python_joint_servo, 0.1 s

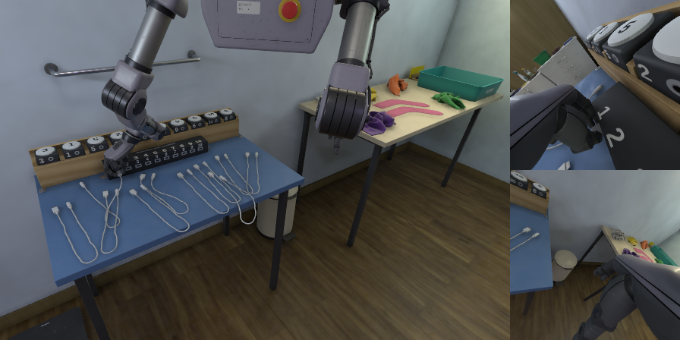R joints -52 -8 136 0 -47 -8, 187 -252 205, 0 0 -100, 100 0 0, 96, tips 15 -12 123, 26 105 124, 5 106 125, -16 106 122, -40 102 103. L joints -25 25 77 -2 -81 138, 110 558 38, -4 2 -100, 67 -74 -4, 10, tips 10 -34 124, 22 -59 125, 5 -60 125, -12 -43 55, -28 -41 51. Torso joints 641. Base. Camera -812 -65 695, 84 8 -54, 12 -99 4
right.servo_j([-0.907, -0.137, 2.371, -0.003, -0.818, -0.136])
right.gripper.move(0.096)
right.move_thumb(0.015, -0.012, 0.123)
right.move_index(0.026, 0.105, 0.124)
right.move_middle(0.005, 0.106, 0.125)
right.move_ring(-0.016, 0.106, 0.122)
right.move_little(-0.040, 0.102, 0.103)
left.servo_j([-0.435, 0.443, 1.348, -0.039, -1.414, 2.411])
left.gripper.move(0.010)
left.move_thumb(0.010, -0.034, 0.124)
left.move_index(0.022, -0.059, 0.125)
left.move_middle(0.005, -0.060, 0.125)
left.move_ring(-0.012, -0.043, 0.055)
left.move_little(-0.028, -0.041, 0.051)
torso.move(0.641)
base.move(0.000, 0.000, 0.000)

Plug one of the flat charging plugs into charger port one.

right.servo_j([-0.900, -0.145, 2.370, -0.003, -0.823, -0.143])
left.servo_j([-0.425, 0.448, 1.343, -0.041, -1.406, 2.410])
left.gripper.move(0.000)
left.move_thumb(0.020, -0.062, 0.111)
left.move_index(0.020, -0.045, 0.119)
left.move_middle(0.005, -0.046, 0.117)
left.move_ring(-0.012, -0.042, 0.056)
